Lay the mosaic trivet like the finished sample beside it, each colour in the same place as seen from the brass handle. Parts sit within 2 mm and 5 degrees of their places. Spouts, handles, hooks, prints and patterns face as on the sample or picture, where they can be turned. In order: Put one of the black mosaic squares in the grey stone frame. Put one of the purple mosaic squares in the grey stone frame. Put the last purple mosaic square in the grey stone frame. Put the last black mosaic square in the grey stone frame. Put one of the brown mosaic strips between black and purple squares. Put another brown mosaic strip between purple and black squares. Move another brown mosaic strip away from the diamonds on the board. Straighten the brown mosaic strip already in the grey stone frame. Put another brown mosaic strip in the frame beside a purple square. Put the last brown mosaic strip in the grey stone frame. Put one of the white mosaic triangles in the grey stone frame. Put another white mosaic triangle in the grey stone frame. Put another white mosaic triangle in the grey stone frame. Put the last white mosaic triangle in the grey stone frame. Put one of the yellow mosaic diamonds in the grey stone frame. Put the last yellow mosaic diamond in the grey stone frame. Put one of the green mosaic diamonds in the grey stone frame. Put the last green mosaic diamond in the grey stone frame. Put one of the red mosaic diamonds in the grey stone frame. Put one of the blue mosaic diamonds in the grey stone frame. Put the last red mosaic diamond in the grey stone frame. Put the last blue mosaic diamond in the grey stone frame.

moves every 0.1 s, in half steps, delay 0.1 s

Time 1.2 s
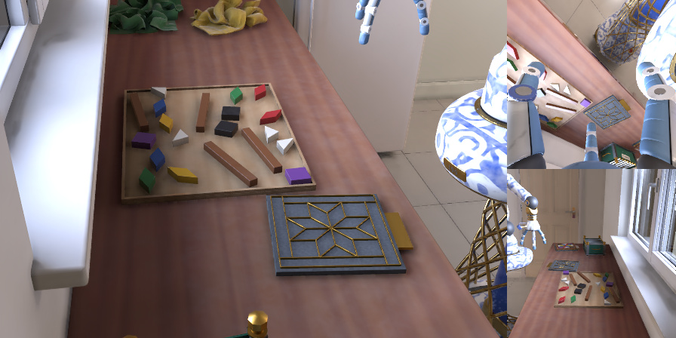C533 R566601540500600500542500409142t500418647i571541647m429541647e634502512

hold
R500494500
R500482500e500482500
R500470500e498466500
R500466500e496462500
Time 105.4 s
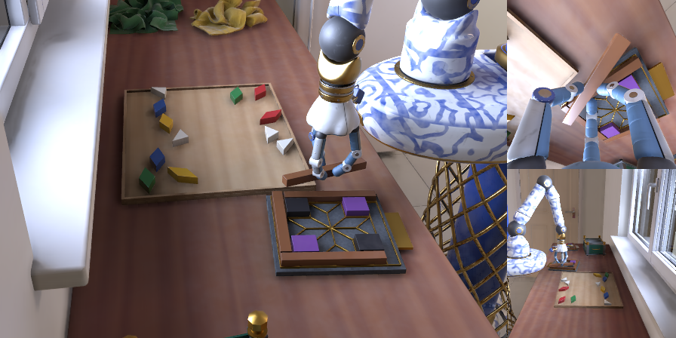C533 R538649484500600500545500411022t500478646i515509645m485509645e559510503

R525500470500462500500
R525500468500460500500
R527500469500460500500
R527500469500462500500
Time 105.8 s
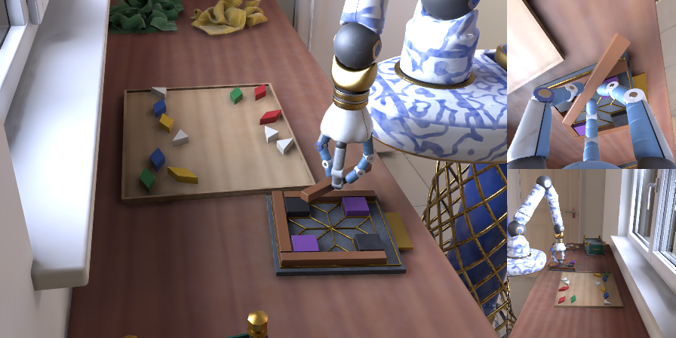C533 R544650477500600500569500427022t500478646i515509645m485509645e560510500

R527502467500462500500
R527502467500462500500
R525502470500462500500
R525502470500462500500t500506498i497496498m502496498e514506480
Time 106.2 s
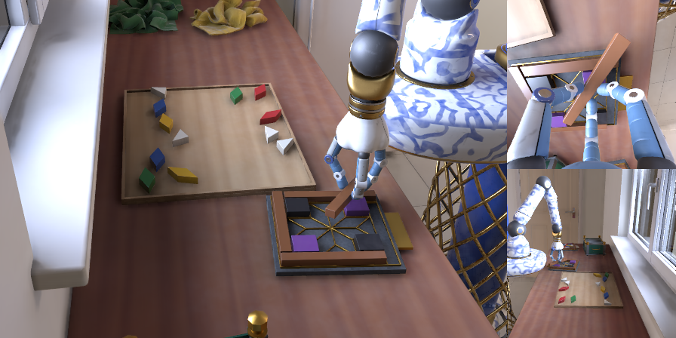C533 R549650470500600500586500449022t500478646i515509645m485509645e562511497

R525504470498462501500e514506478
R527504467498462501500e509508482
R527506467500462500500
R525506470500462500500
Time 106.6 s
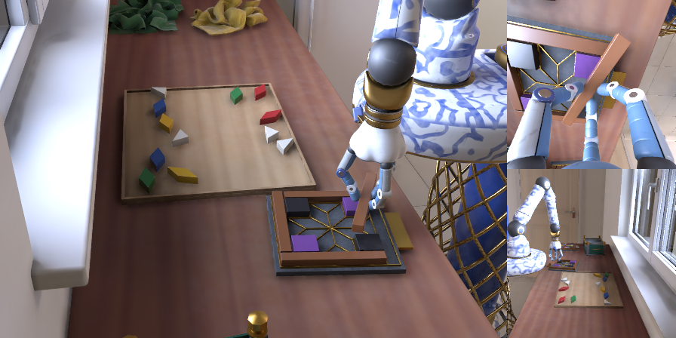C533 R555651464500600500597500475023t500478646i515509645m484509645e565512493

R524508472500464500500
R520510478500472500500
R513510483500480500500
R507508489498488501500
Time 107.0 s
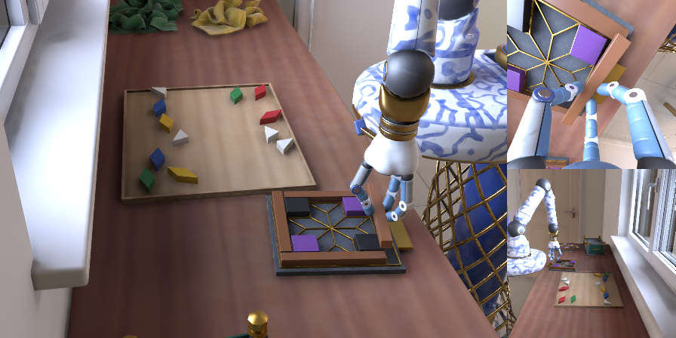C533 R560653458500600500600500500023t500478646i515509645m484509645e565514489

R503504497
R502502499500498500500
hold
hold
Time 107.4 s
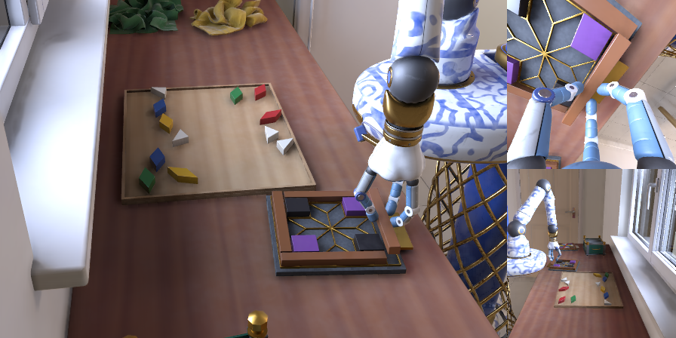C533 R561654457500600500600500506023t500478646i515509645m484509645e566515487

hold
R502504499500498500500
R502508499
R502514499500498500500
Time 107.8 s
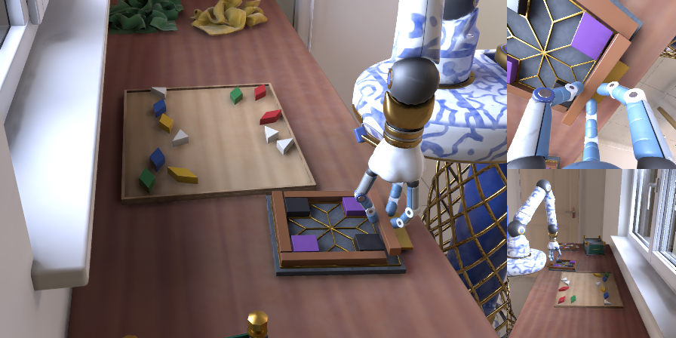C533 R561655456500600500600500507023t500478646i515509645m484509645e566516487

R500516500
R500516500i497495498m502497499
R500516500
R500510500
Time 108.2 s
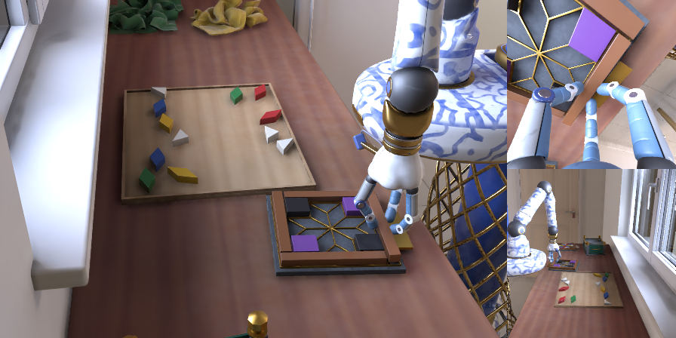C533 R561658456500600500600500508023t500478646i515509645m484509645e565518484

R500504500
hold
hold
R500498500
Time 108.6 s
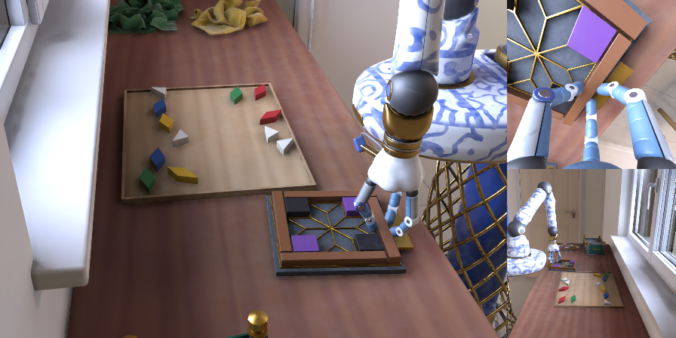C533 R561659456500600500600500508023t500478646i515509645m484509645e565519483

R500496500
R501496502
hold
R503504501500502500500
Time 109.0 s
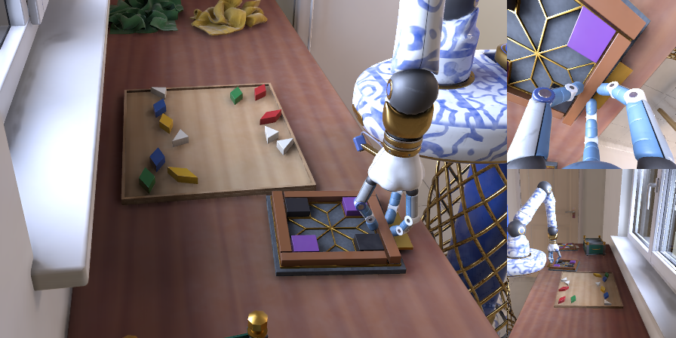C533 R561658457500600500600500508023t500478646i515509645m484509645e565519484

R503508501
R500506500
hold
hold
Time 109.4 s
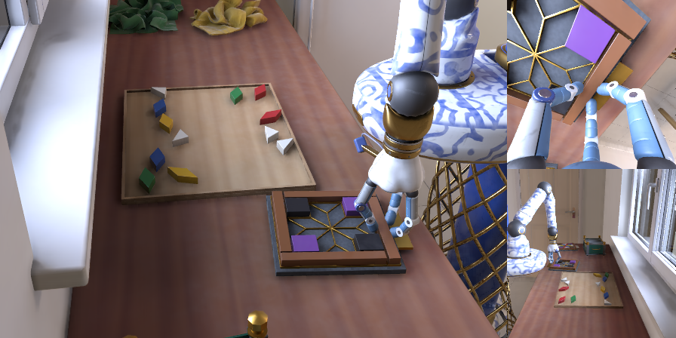C533 R561659457500600500600500507023t500478646i515509645m484509645e566519483

Rt500503499i499498499m501499500
Rt500499500i500499500m500499500
Ri501500500m499500500
Rt500498500i502501500m498501500
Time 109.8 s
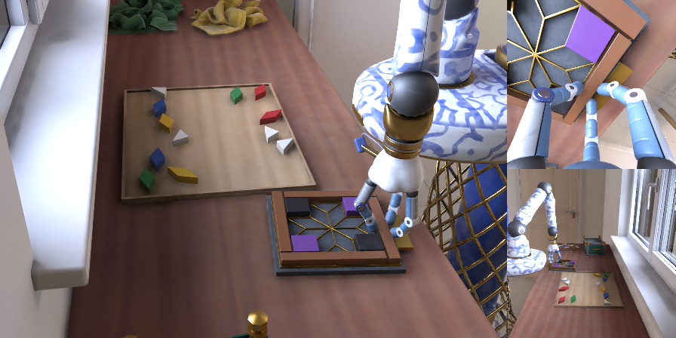C533 R561659457500600500600500507024t500477647i515509646m484509646e566519483

Rt500498500i502501500m497501500
Rt500497500i503501500m497501500
Ri503501500m497501500
Rt500499500i504502500m497502500
Ri504502501m497502501
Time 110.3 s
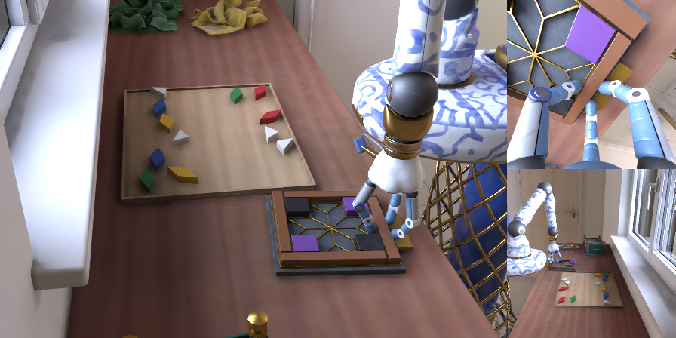C533 R561659457500600500600500507031t500474647i519511645m481511646e565519483

hold
R500496500i502501501m498501501
R500486500
R501476502
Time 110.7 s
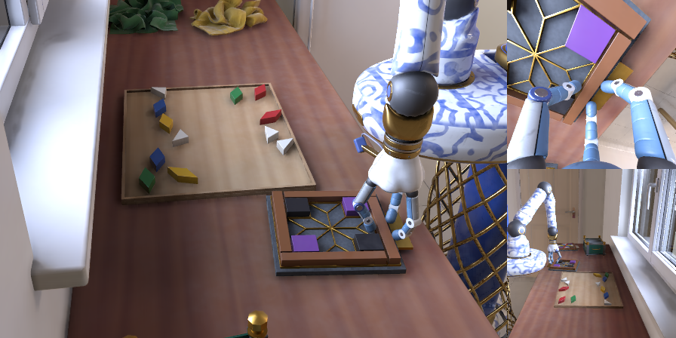C533 R561659457500600500600500507036t500474647i522513646m478513647e565519483

R501468502
R501468502
R500474500
R500484500
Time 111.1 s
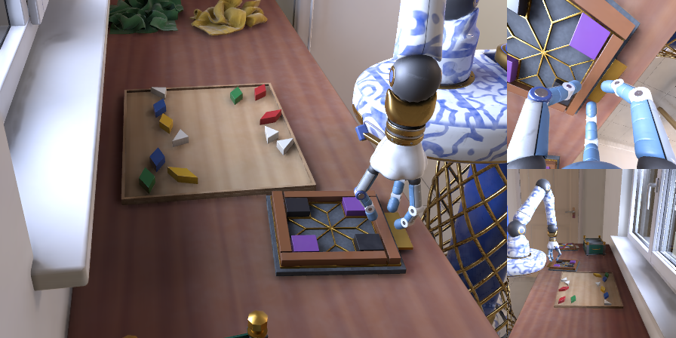C533 R561653457500600500600500507036t500474647i522513646m478513647e566515488

hold
R500498500
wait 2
Rt500497501i503502501m497502501
Rt500484504i515509504m486508504
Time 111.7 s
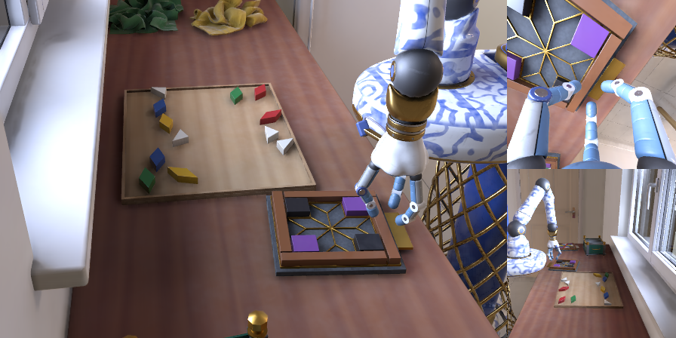C533 R562651457500600500600500507036t500474647i522513647m478513647e566514489

Rt500464504i532518504m469518504
Rt500456501i541523500m459524500
Rt500463497i535520496m464521496
Rt500479496
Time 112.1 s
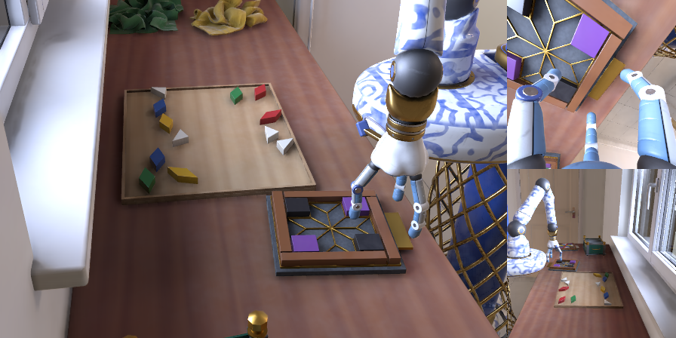C533 R562651457500600500600500507115t500434651i556532651m444532651e566514489

Rt500488497
Rt500494498
hold
Rt500502500i499500500m501500500
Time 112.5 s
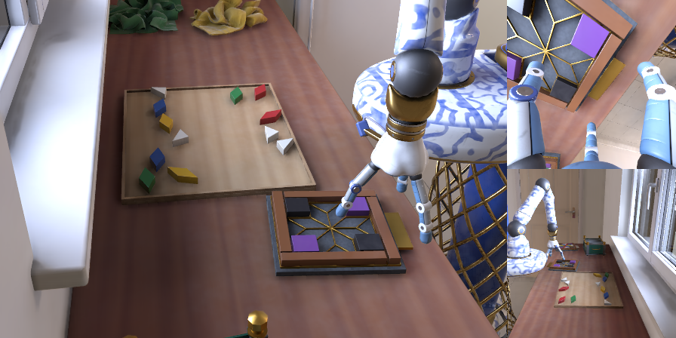C533 R562651457500600500600500507142t500417647i570540647m429541647e566514489

R497496503500502500500t500508500i494497500m506497500
R493492505500504500500t500513500i490494500m510494500
R485490512500512500500t500511499i491495499m509495499
R477490519500520500500t500509499i491495499m508495499
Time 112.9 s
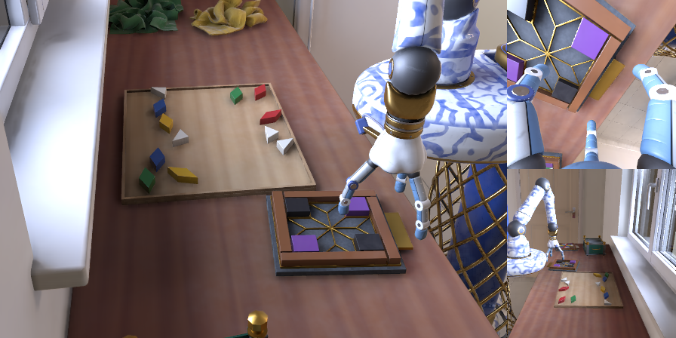C533 R561650457500600500600500504129t500427647i562536647m437537647e566513490

R469490528500524500500t500506500i490495500m509495500
R464492532500528500500t500505500i489494500m510494500
R461494535500530500500t500505500i489494500m510494500
R462496537500530500500t500506500i490494500m510494500
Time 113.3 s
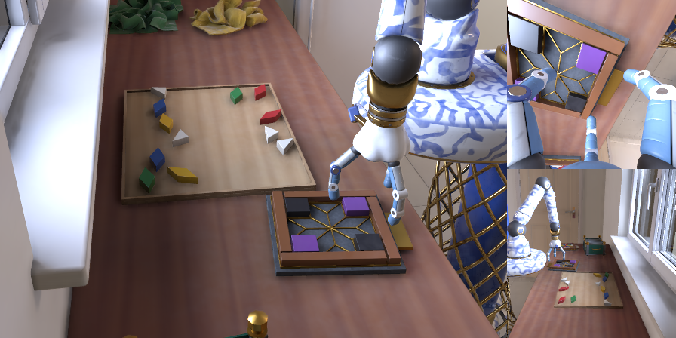C533 R554649463500600500599500486106t500436647i551530647m448530647e564511494

R463498539500530500500t500507500i490494500m510494500
R463498540500528500500t500508500i490494497m510494499
R462498543500530500500t500509500i490494493m510494495
R463498545500530500500t500509500i490494490m510494491
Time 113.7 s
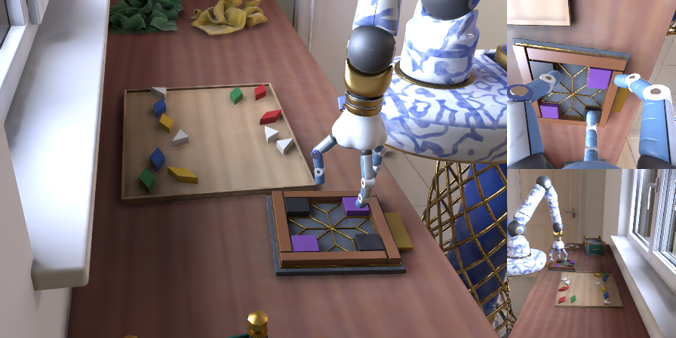C533 R546648471500600500594500465082t500445647i538522645m460523646e561510499

R463500547500530500500t500509500i489493489m511494487
R463500547502530499500t500511496i490494492m510494490
R464500549502530499500t500512492i497498496m509495495
R465502551500530500500t500512489i498499499m503498499
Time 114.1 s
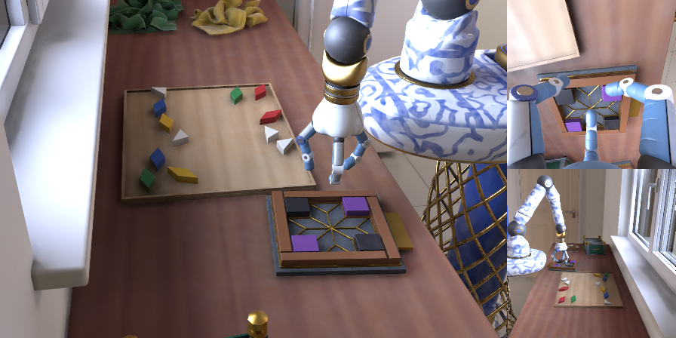C533 R538648481500600500583500445053t500457645i525515633m473515633e557510505

R467502552500528500500t500512490i498499500m503498500
R470502553500528500500t500510494
R471502555500530500500t500503500i498499499m503498499
R471502557501530502500t500493504i499500500m501500500
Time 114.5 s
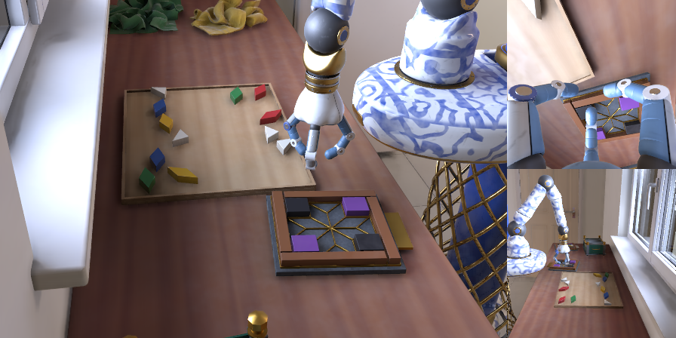C533 R532648491501600500572499430040t500471634i524514633m477513633e553509511

R473504556501530502500t500497499i499500500
R475504555502530499500t500502497
R478504557502530499500t500505496
R479506556500530500500
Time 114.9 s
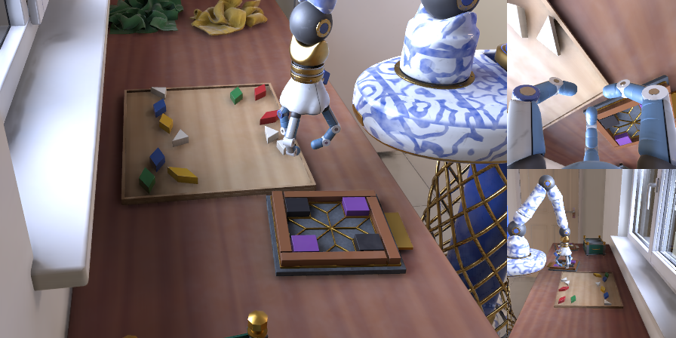C533 R526649504500600500552500415039t500470633i523514633m478513633e550510517

R481506555500530500500t500503500
R483506555500528500500
R484508552500528500500
R487508553500530500500
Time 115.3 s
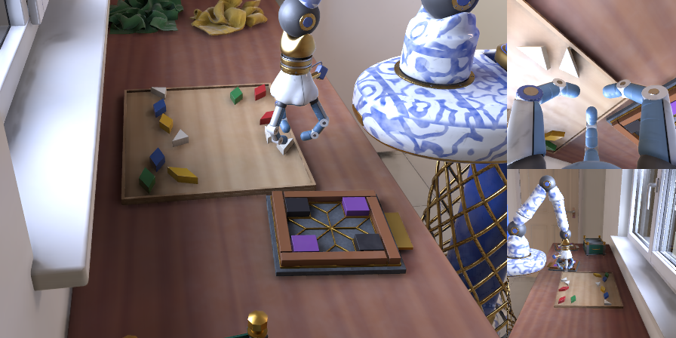C533 R523651515500600499533499405037t500473633i523513633m478513633e547510523

R488510549503528501500
R491510541503524501500
R494512530500518500500
R497512522500512500500
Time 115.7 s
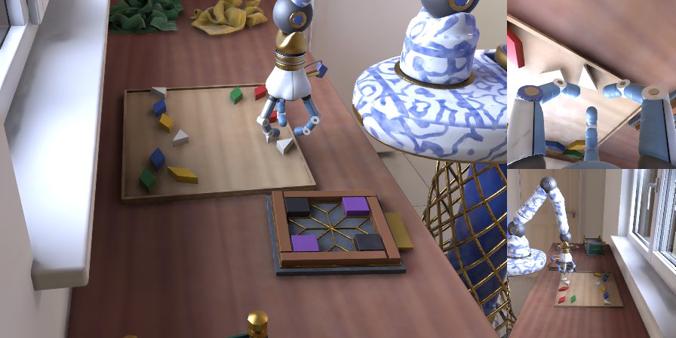C533 R520653525500600500514500401037t500474633i523513633m478513633e544512528

R498508513500506500500
R499504504
hold
hold
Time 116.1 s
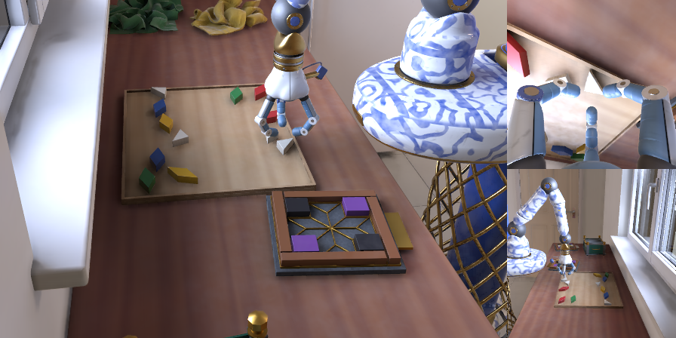C533 R520655527500600500510500401037t500474633i523513633m478513633e542513530

R501508497t500501500i499499500m501499500
R501518497500502500500t500501499m501499499
R499526498t500503498i496497498m504497498
R500528500t500500499i500499500m501499500
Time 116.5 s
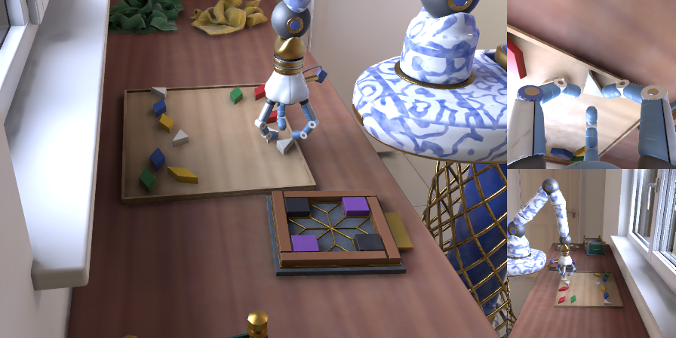C533 R520657527500600500509500400035t500474632i522513633m478512632e540515530

R500526500t500502500i497498499m503498499
R502520499t500501501i500500501m500500501
R502512499t500501500i498499499m502499499
Rt500503499i496498498m504498498
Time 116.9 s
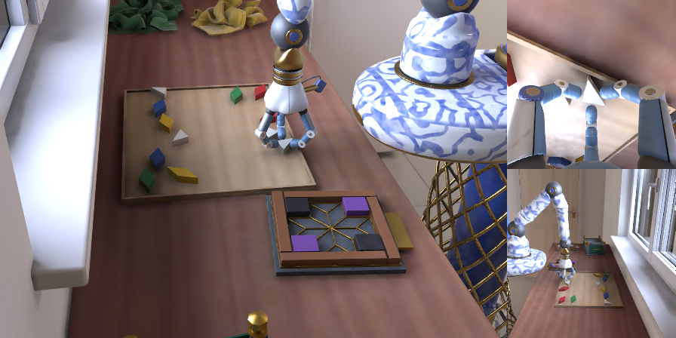C533 R520662527500600500509500400030t500476632i520511632m481511632e535519529

R500500500t500501501i500500501m499501501
Rt500500501
Rt500501501i499500502m501500502
Rt500505500i496498500m504498500
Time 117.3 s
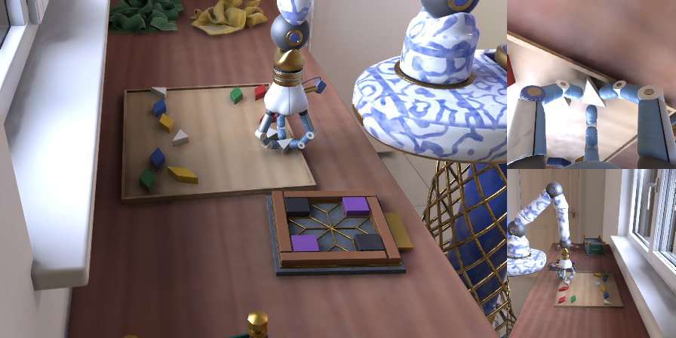C533 R520662527500600500509500400029t500477633i519511633m481511633e535519529

hold
Rt500505500i495497500m505497500
Rt500499500i498499500m504497500
Rt500500499i498499499m501499499
Rt500502498i496498497m503498497
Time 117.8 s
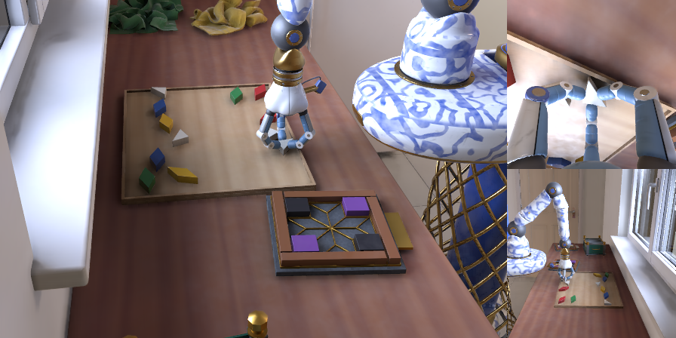C533 R520662527500600500509500400020t500482633i516509633m485509633e535519529

Ri497499498m502499498
Rt500502499i498499498
hold
hold
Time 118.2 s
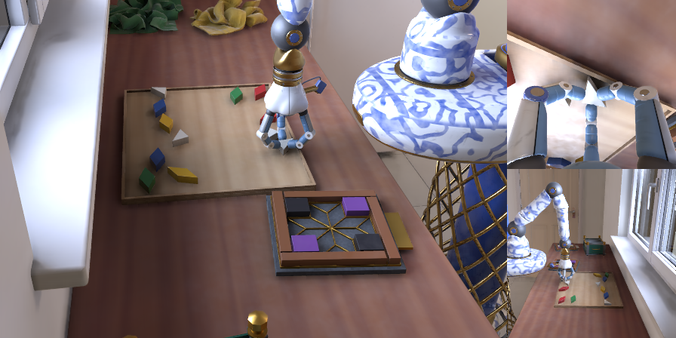C533 R520662527500600500509500400020t500481632i515509632m485509633e535519529

R500488500
R499474498
R501468491500498500500
R505468477500494500500
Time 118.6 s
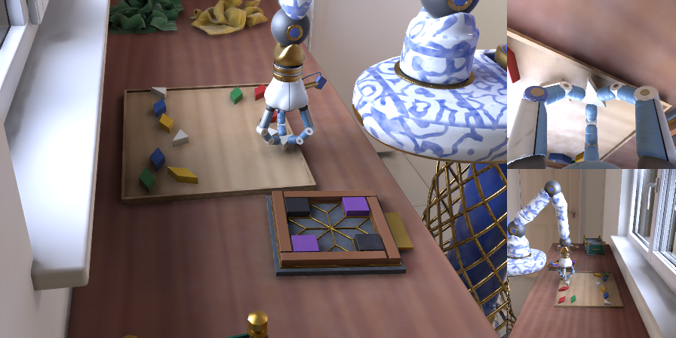C533 R520659526500600500509500400020t500481632i515509632m485509633e537517529

R511472447500490500500e534478458
R518476417500484500500e535482437
R525482398500482500500
R532486393500480500500
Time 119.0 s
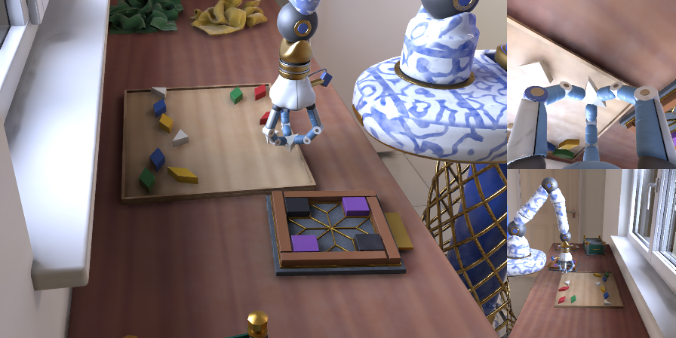C533 R523653514500600500518500402020t500481632i515509632m485509633e544513521

R539490395500480500500
R544492396500480500500
R548496396497480499500
R553498399497480499500
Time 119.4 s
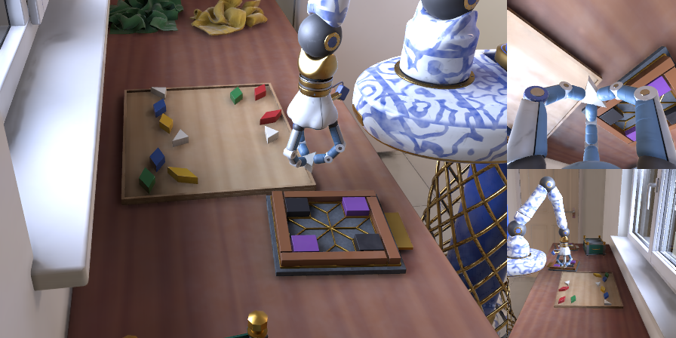C533 R531652492500600501532501405020t500481632i515509632m485509633e552511507

R557500404499480498500
R562502406500480500500
R564506412498480501500
R563512420497480499500
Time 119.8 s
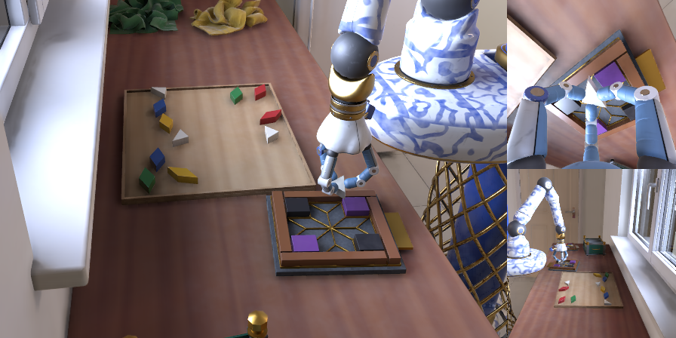C533 R543652471500600501546501411020t500481632i515509632m485509633e561513495

R552516437499484498500i498498499m503499497
R540518456499488498500
R522512477
R507508491498498501500
